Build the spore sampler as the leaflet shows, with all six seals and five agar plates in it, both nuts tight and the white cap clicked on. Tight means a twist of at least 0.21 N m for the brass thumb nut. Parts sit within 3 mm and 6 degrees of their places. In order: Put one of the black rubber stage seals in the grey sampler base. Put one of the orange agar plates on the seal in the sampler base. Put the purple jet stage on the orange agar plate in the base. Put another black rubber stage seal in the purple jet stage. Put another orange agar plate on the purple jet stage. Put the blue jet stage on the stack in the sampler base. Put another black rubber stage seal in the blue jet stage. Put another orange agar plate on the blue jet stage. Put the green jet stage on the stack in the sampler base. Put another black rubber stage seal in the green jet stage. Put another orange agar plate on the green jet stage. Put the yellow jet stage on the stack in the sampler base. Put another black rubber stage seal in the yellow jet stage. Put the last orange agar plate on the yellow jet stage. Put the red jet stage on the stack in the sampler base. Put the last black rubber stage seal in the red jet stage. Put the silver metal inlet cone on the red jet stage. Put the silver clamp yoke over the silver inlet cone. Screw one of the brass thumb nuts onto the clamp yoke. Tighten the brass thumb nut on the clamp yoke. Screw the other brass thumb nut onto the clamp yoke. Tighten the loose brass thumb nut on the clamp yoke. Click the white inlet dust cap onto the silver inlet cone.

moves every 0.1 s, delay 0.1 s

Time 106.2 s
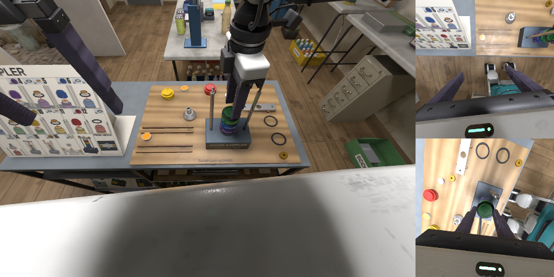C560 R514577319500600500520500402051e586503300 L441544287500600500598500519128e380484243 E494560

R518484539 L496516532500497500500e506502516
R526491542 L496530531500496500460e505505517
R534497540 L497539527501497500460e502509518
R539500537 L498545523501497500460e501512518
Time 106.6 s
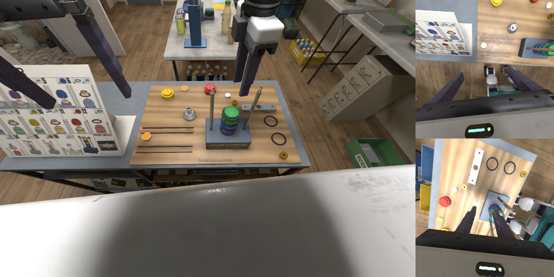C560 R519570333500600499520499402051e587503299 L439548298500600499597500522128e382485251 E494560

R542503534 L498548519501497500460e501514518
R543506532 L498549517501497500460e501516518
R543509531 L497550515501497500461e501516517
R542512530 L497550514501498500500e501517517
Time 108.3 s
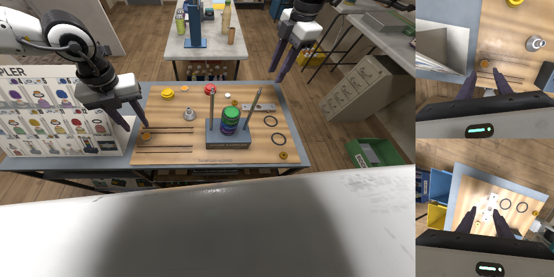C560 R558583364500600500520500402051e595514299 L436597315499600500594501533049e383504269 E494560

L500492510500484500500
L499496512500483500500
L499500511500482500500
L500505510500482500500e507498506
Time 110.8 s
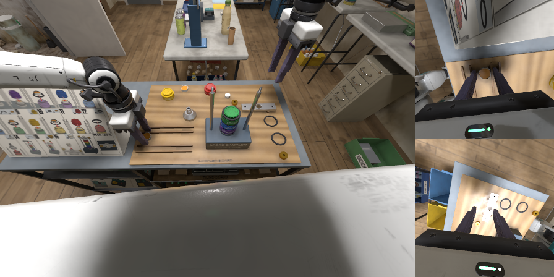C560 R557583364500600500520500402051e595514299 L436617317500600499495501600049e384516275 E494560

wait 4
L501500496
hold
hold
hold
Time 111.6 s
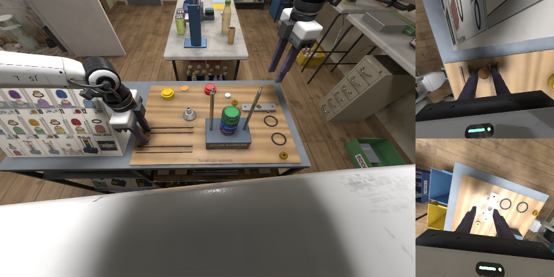C560 R557583364500600500520500402051e595514299 L435617318499600500496500600040e384516274 E494560

hold
hold
hold
hold
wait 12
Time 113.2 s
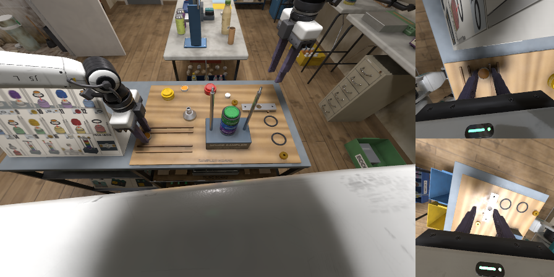C560 R557583364500600500520500402051e595514299 L435617318499600500496500600040e384516274 E494560

hold
hold
hold
hold
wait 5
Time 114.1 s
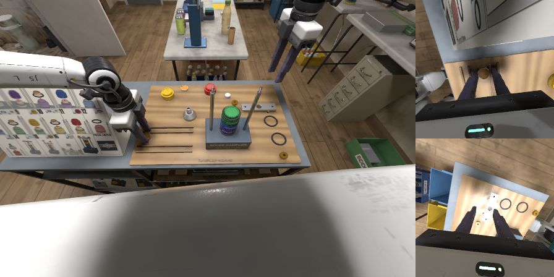C560 R557583364500600500520500402051e595514299 L435617318499600500496500600040e384516275 E494560

hold
hold
hold
hold
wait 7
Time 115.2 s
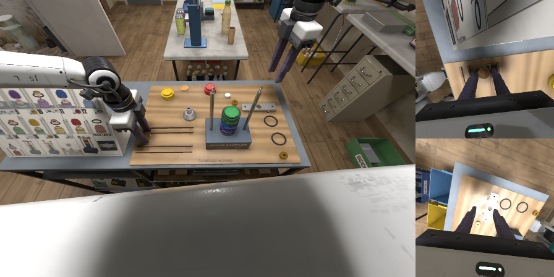C560 R557583364500600500520500402051e595514299 L435617318499600500496500600040e384516274 E494560

hold
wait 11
L500500500500500500500
hold
hold
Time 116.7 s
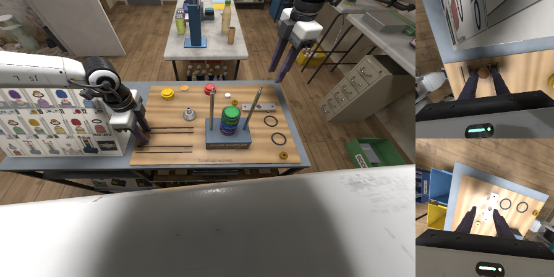C560 R557583364500600500520500402051e595514299 L435617318499600500496500600039e384516275 E494560

hold
L500500499500499500510
hold
hold
L500500500
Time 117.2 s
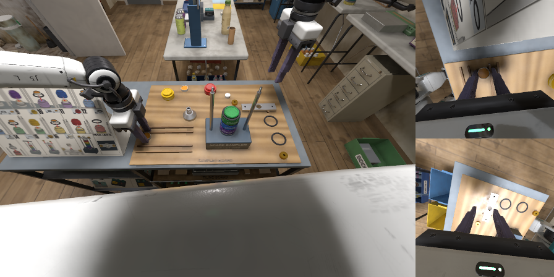C560 R557583364500600500520500402051e595514299 L435617318499600500496500600046e384516275 E494560

hold
hold
L500490497500499500500
L499480492
L495474486
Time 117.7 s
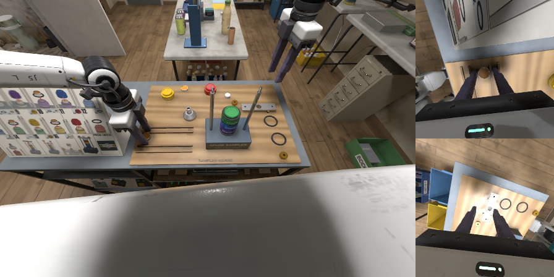C560 R557583364500600500520500402051e595514299 L435615317500600500495500600049e383515274 E494560

L493472483
L496474491
L501480502499500500500
L505493511
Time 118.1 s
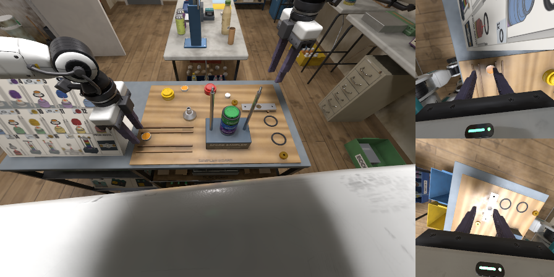C560 R557583364500600500520500402051e595514299 L434603312500600501495499600049e379511267 E494560

L507505515
L505513511
L502515505e505504507
L500510501e501502502
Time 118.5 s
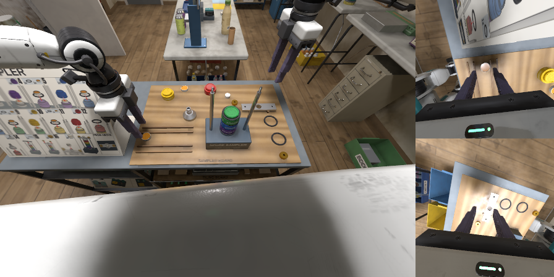C560 R557583364500600500520500402051e595514299 L436603317500600500495500600049e382511271 E494560

L500503500
hold
hold
hold
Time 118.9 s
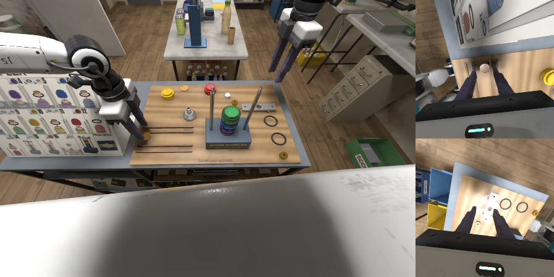C560 R557583364500600500520500402051e595514299 L436606317500600500495500600049e383512272 E494560

L499507500
L499514500
L499519500
L499520500
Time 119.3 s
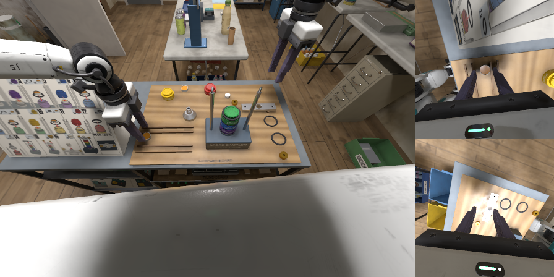C560 R557583364500600500520500402051e595514299 L435610317500600500495500600049e383513273 E494560

L500516500
L500509501
L500504500
hold
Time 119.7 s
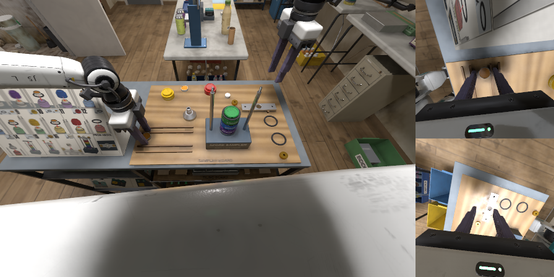C560 R557583364500600500520500402051e595514299 L435616317500600500495500600049e383517274 E494560

hold
L500500500500500500481
hold
hold
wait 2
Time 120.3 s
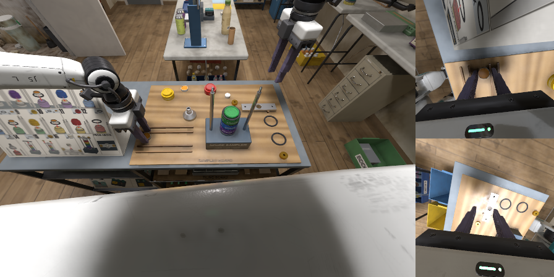C560 R557583364500600500520500402051e595514299 L435617318500600500495500600040e383517274 E494560

hold
hold
hold
hold
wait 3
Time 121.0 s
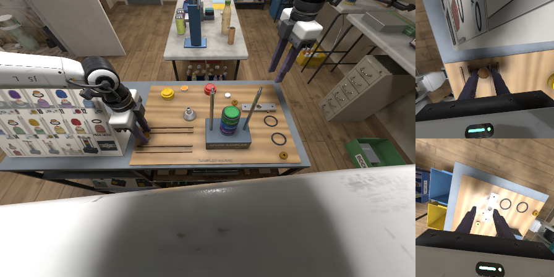C560 R557583364500600500520500402051e595514299 L435617318500600500496500600040e383517274 E494560

hold
hold
hold
hold
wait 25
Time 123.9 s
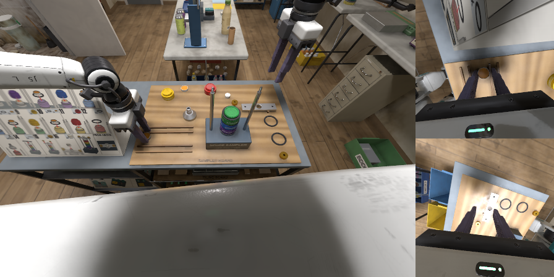C560 R557583364500600500520500402051e595514299 L435617318500600500496500600039e383517274 E494560

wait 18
L500500500500500500500
hold
hold
hold
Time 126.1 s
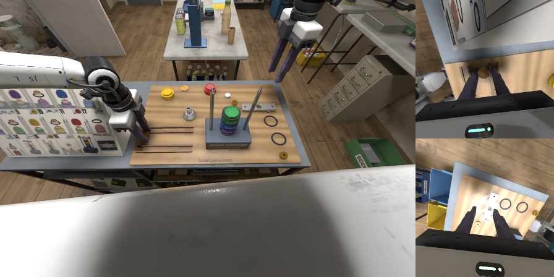C560 R557583364500600500520500402051e595514299 L435617318500600500496500600039e383517274 E494560

L500500500500499500510
hold
hold
hold
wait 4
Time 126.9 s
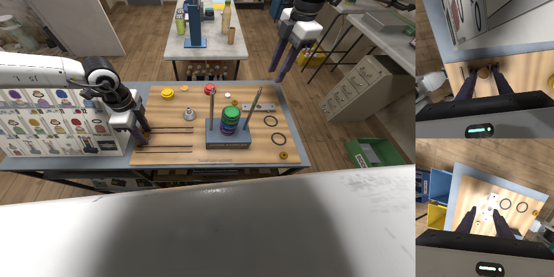C560 R557583364500600500520500402051e595514299 L435617318500600500496500600049e383517274 E494560

L500490500500499500500
L499480502
L497474510
L496472516
